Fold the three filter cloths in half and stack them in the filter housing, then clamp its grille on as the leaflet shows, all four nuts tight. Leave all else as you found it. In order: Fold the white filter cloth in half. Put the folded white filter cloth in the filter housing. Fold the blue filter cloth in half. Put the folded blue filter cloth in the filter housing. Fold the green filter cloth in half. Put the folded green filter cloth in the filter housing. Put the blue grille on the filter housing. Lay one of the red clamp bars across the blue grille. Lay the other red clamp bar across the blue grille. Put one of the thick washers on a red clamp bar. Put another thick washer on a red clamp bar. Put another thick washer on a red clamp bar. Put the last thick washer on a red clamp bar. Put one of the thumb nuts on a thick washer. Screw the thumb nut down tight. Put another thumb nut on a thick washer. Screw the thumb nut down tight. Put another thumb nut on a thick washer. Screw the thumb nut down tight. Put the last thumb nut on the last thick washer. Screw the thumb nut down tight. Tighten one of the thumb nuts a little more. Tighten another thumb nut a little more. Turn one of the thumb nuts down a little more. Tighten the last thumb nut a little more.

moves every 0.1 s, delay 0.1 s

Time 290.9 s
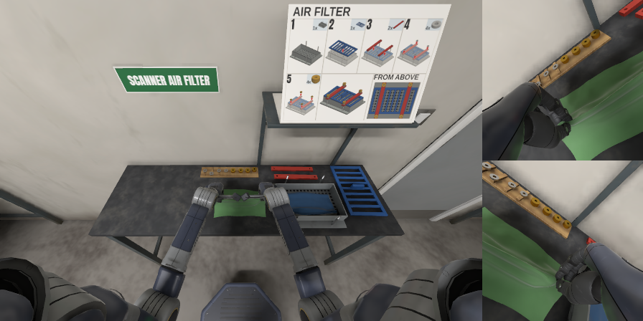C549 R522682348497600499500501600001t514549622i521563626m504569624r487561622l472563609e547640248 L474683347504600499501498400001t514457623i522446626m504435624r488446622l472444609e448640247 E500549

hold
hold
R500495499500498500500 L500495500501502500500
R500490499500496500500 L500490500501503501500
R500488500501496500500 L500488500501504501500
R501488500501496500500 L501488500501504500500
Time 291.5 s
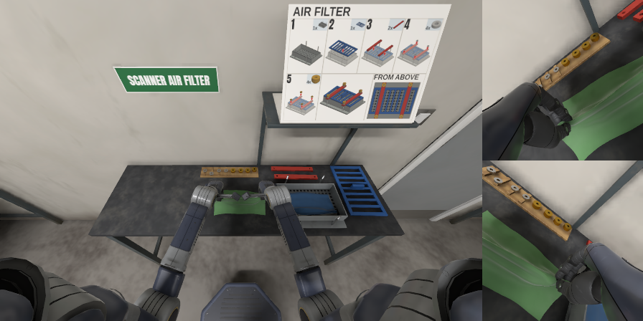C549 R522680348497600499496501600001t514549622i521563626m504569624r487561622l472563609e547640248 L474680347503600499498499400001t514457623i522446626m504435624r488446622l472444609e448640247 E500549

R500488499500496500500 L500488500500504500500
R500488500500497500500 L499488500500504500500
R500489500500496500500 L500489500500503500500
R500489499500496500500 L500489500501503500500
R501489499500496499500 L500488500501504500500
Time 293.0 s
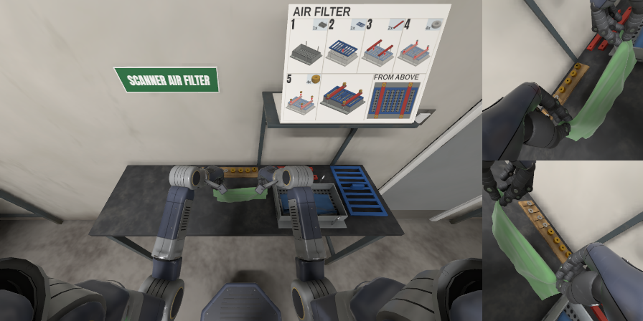C549 R522653347500600500454500589001t515549622i521563626m504568624r487561622l472563609e543638257 L474653346500600500456501410001t514457623i522446626m504435624r488446622l472444609e450638257 E500549

R500480497500490500500 L499480496500510500500
R500488498500494499500 L500488498500506500500
L500496499
hold
hold
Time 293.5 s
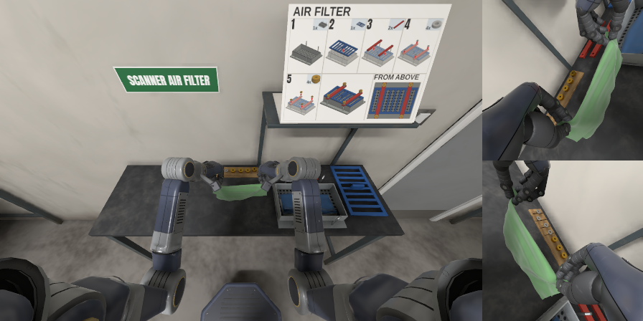C549 R522648346500600500446500584001t515549622i521563626m504568624r487561622l472563609e542637261 L474648346500600500448500415001t514457623i522446626m504435624r488446622l472444609e450638260 E500549

hold
hold
hold
hold
hold
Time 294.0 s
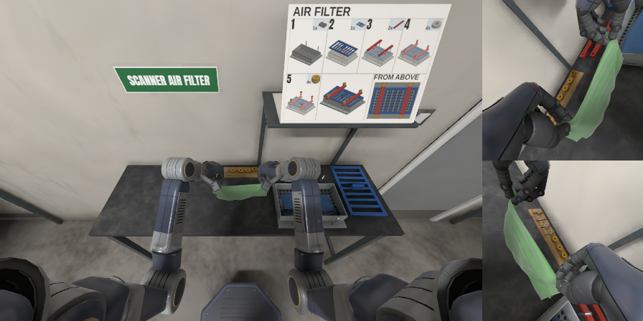C549 R522648346500600500446500584001t515549622i521563626m504568624r487561622l472563609e542637261 L474648346500600500448500415001t514457623i522446626m504435624r488446622l472444609e450638260 E500549

B500498500
B500492500
B500483500
B500472500
B500462500
B500453501
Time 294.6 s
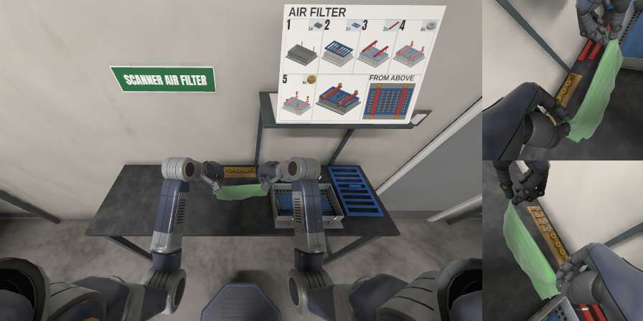C549 R523648346501600500446500584001t515549622i521563626m504568624r487561622l472563609e547637261 L475648346501600500448501415001t514457623i522446626m504435624r488446622l472444609e455638260 E500549

B499447501
B499442500
R500499498 B500439500
B500437501
B500438501
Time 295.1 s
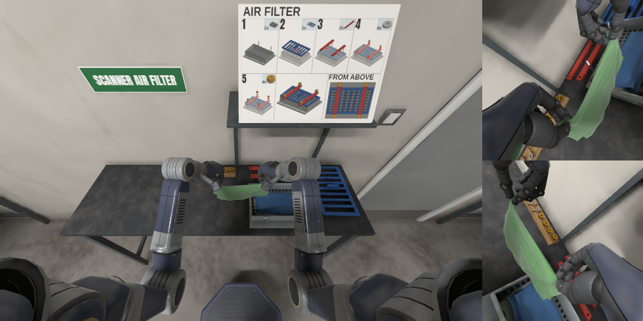C549 R522648346500600500446500584001t515549622i521563626m504568624r487561622l472563609e542637261 L474648346500600500448501415001t514457623i522446626m504435624r488446622l472444609e450638260 E500549

B500440500
B500444500
B499449500
B499456500
B500465500
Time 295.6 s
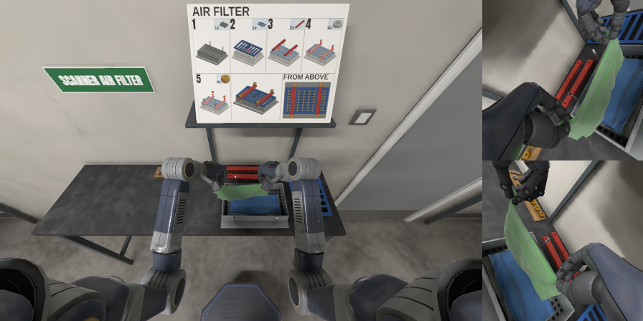C549 R522648346500600500446500584001t515549622i521563626m504568624r487561622l472563609e541637261 L474648346500600500448500415001t514457623i522446626m504435624r488446622l472444609e449638260 E500549

B500475500
B500485500
hold
hold
hold
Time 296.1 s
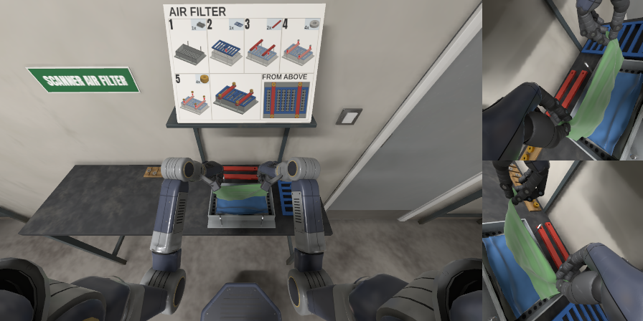C549 R521648346500600500446500584001t515549622i521563626m504568624r487561622l472563609e540637261 L473648346500600500448500415001t514457623i522446626m504435624r488446622l472444609e449638260 E500549

hold
hold
hold
hold
hold
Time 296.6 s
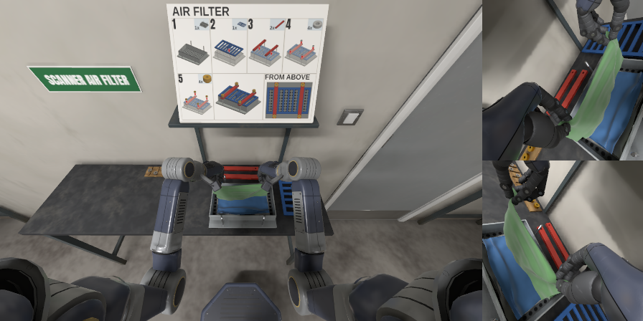C549 R522648346500600500446500584001t515549622i521563626m504568624r487561622l472563609e542637261 L474648346500600500448500415001t514457623i522446626m504435624r488446622l472444609e450638260 E500549

hold
hold
hold
R501506495500501500500 L501505496
R501513492 L501511493500499500500
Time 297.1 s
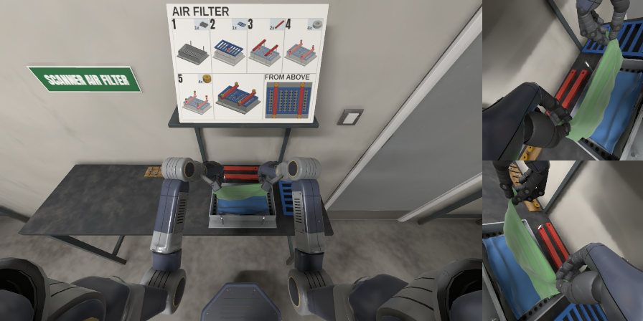C549 R522648346500600500446500584001t515549622i521563626m504568624r487561622l472563609e543638260 L474648346500600501448501415001t514457623i522446626m504435624r488446622l472444609e450638259 E500549

R501515490500502500500 L501513492500498500500
R500514490 L501512492
R500515491500502500500 L501512493500499500500
R500515492 L501512493500499500500
R501512491500501500500 L500510491500499500500
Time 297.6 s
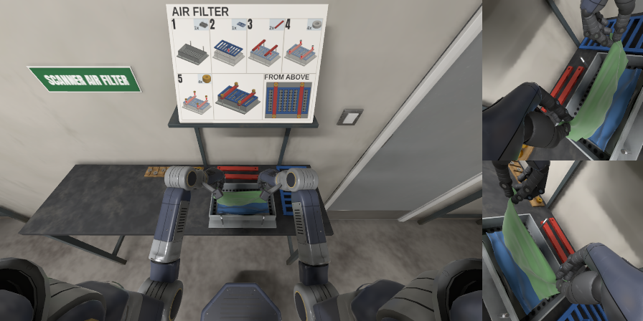C549 R522656342500600500449500586001t515549622i521563626m504568624r487561622l472563609e545639253 L474654343500600500450500414001t514457623i522446626m504435624r488446622l472444609e449639254 E500549

R500508490 L500507490
R500506489 L500505490
R500507489 L500505490
R500507490 L500505490
R500507491 L500505489
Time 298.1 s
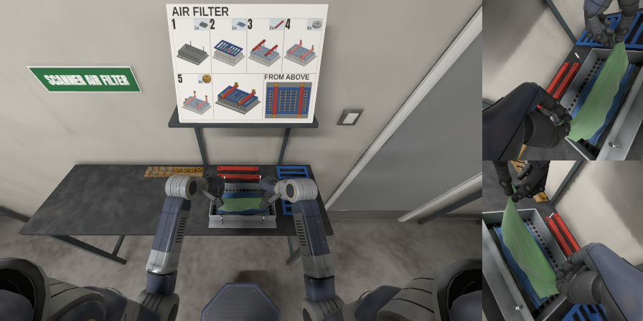C549 R523661337500600500449500586001t514549622i521563626m504568624r487561622l472563609e549640246 L475659338500600500451500413001t514457623i522446626m504435624r488446622l472444609e448640248 E500549

R500507490 L500505490
R500507490 L500506490
R500507492 L500506493
R500508495 L500506495
R500508496 L500506496
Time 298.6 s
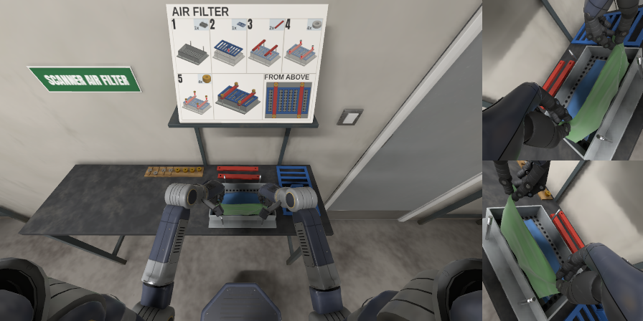C549 R523666333500600500449500586001t514549622i521563626m504568624r487561622l472563609e552640240 L475663334500600500450500413001t514457623i522446626m504435624r488446622l472444609e446640241 E500549

R500507497 L500506497
R500505501 L500506501
R500503506 L500505506
R501502508 L500504509
R501503508 L500504509
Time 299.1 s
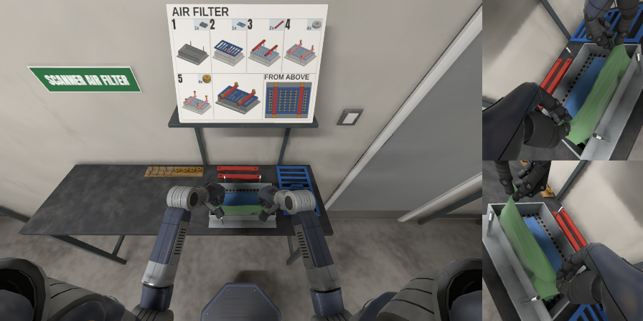C549 R523669334500600500449500586001t514549622i521563626m504568624r487561622l472563609e552640241 L475666335500600500450500413001t514457623i522446626m504435624r488446622l472444609e447640242 E500549

R500502508 L500503509
R500502508 L499503508
R500502508 L499504508
R500502507 L500504508
R500502504 L500504505
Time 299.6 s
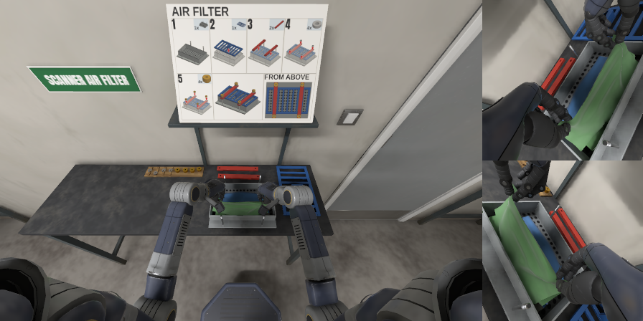C549 R523670339500600500449501586001t514549622i521563626m504568624r487561622l472563609e550640245 L475668340500600500450500413001t514457623i522446626m504435624r488446622l472444609e448640246 E500549

R500502501 L500505502
R500502500 L500506500
R500503499 L500506500
R500503499 L500505500
R500502500 L500505500
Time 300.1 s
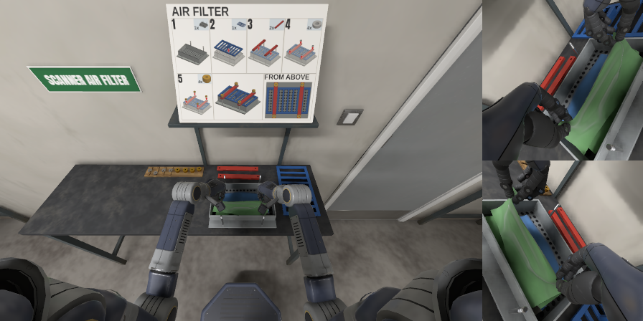C549 R523672340500600500449500586001t514549622i521563626m504568624r487561622l472563609e550640245 L475671341500600500450500413001t514457623i522446626m504435624r488446622l472444609e448640246 E500549

R500501500 L500503500
hold
hold
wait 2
L500501497
L500502495
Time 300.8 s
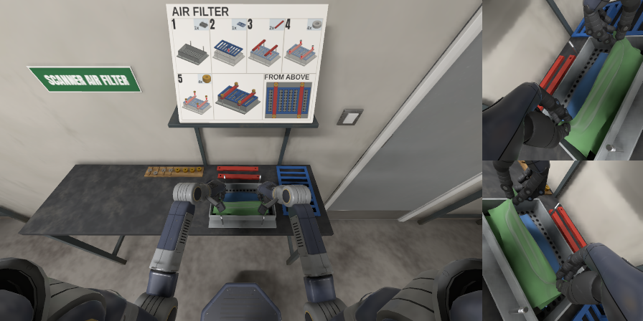C549 R523673340500600500449500586001t514549622i521563626m504568624r487561622l472563609e549640245 L475673342500600500450500413001t514457623i522446626m504435624r488446622l472444609e447640246 E500549

R501500499 L501502494
L501502494
L500502494
R500500499 L500502494
R500501500 L500503497
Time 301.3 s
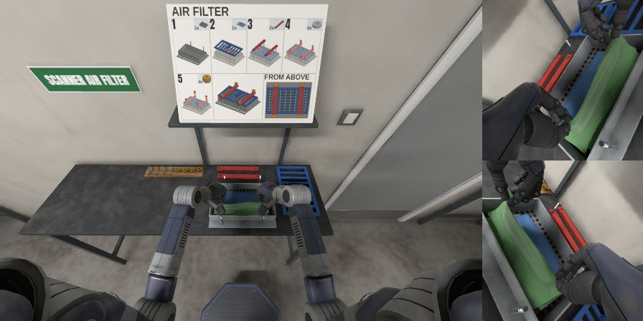C549 R523673340500600500449500586001t514549622i521563626m504568624r487561622l472563609e550640245 L475674339500600500450500413001t514457623i522446626m504435624r488446622l472444609e447640244 E500549

R500502502 L500504500
R500502503 L500505502
R501502503501500500500 L500505503
R501503504502501501500 L500504504501499500500
R501505505 L500503506502499499500
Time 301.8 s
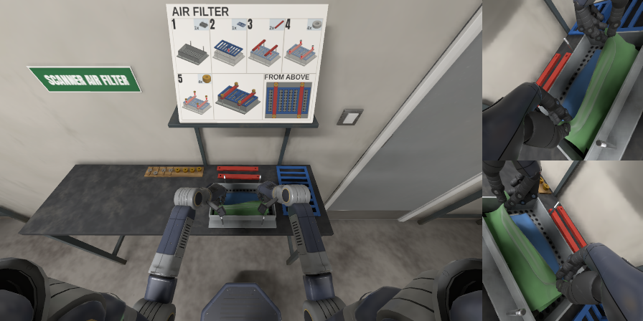C549 R523674342500600500449500586001t514549622i521563626m504568624r487561622l472563609e549640246 L475677340500600500450500413001t514457623i522446626m504435624r488446622l472444609e447640243 E500549

R501505506502501501500 L500504506502499499500
R500504507502501501500 L499504506502499499500
R500504507502501501500 L499503506502499499500
R500504506503501501500 L500503506502499499500
R500505505503501501500 L500504506503499499500
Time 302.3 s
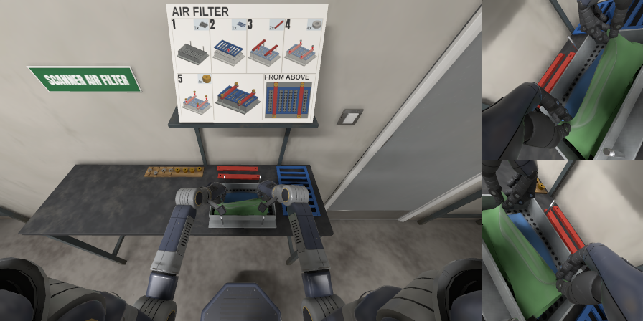C549 R523677346498600503451496587001t514550622i521563626m504568624r487561622l472563609e549640247 L475679344502600503452504412001t514457623i522446626m504435624r488446622l472444609e447640245 E500549

R501505505502501501500 L500504505503499499500
R501505506502501502500 L499504504502499499500
R500504506502501502500 L499504505502499499500
R500505505502501501500 L500505505502499499500
R500506505 L500506504502500499500
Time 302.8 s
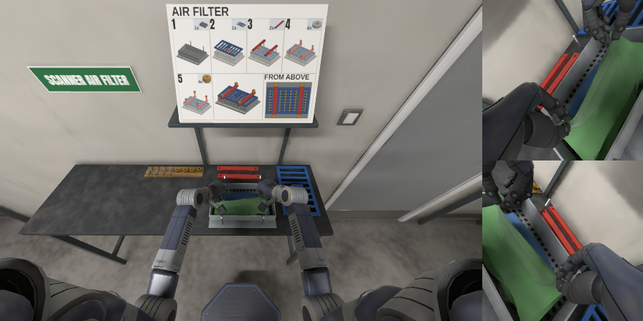C549 R523680350495600508453491588001t514550622i521563626m504568624r487561622l472563609e548640248 L475682348504600508454509412001t514457623i522446626m504435624r488446622l472444609e447640246 E500549

R500507505502500500500 L500506503502500499500
R500507505502501501500 L500506503502499499500
R501506505502501501500 L500506503
R501506505502500501500 L500506503501499499500
R500507505502500501500 L499505504502499499500
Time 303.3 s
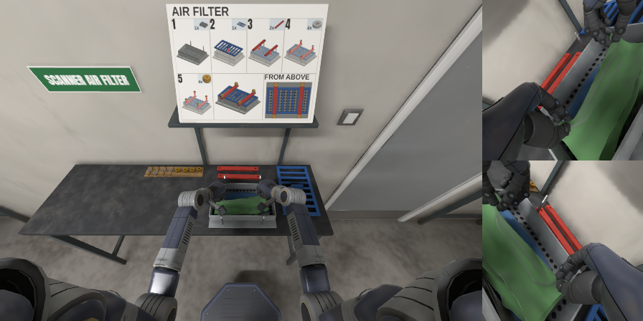C549 R523684353494599511454488588001t514550622i521563626m504568624r487561622l472563609e548640249 L475685350505599510455512411001t514457623i522446626m504435624r488446622l472444609e448640246 E500549

R500506505502501501500 L499506504502500499500
R500506504 L500505503502500500500
R500505503502500500500 L500505502502500500500
R501505502502500500500 L500504502502500499500
R501506502502500501500 L500504502
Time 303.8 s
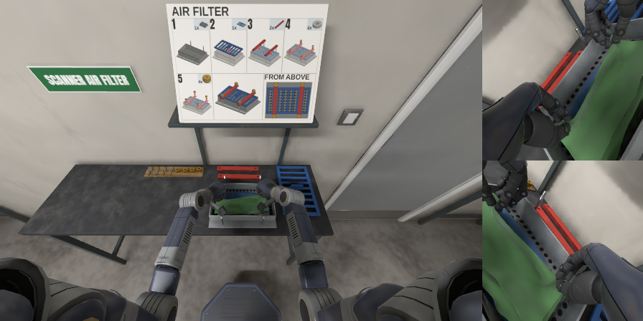C549 R523687356493599513455485588001t514550622i521563626m504568624r487561622l472563609e547639250 L475688352506599513456515412001t514457623i522446626m504435624r488446622l472444609e448640246 E500549

R500506503 L500504502501500499500
R500505503501500501500 L500504501
L499502500501500500500
R500500500501500500500 L500500500
hold
